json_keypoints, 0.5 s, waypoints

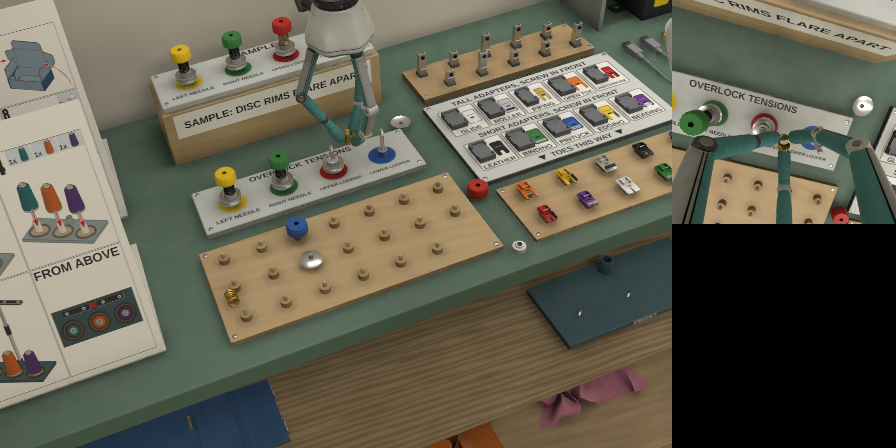R 218 -738 55, 0 0 -100, -99 12 0, 11, tips 0 -12 199, 11 6 199, -11 6 199. Base. Camera 368 112 732, -10 -71 -70, -97 22 -9
{"arm": {"points": [217.2, -738.0, 175.1, 233.0, -740.1, 55.2, 202.0, -736.3, 55.1], "thumb": [0.0, -11.6, 199.2], "index": [10.6, 6.0, 199.5], "middle": [-10.7, 6.4, 199.2]}, "base": [0.0, 0.0, 0.000]}

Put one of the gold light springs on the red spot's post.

{"arm": {"points": [244.7, -732.0, 187.4, 254.9, -733.2, 67.5, 235.1, -730.8, 67.4], "thumb": [0.0, -7.7, 198.0], "index": [4.9, 2.6, 197.2], "middle": [-5.3, 3.5, 197.1]}, "base": [0.0, 0.1, 0.000]}
